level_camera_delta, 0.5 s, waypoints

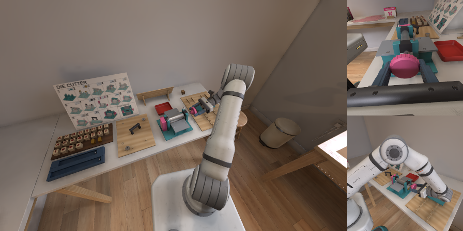R 134 573 540, -88 26 -41, -42 0 91, 56. Base. Camera 657, 0 75 66, 100 0 0

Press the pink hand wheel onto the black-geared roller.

R498502500500500500490 B500500500
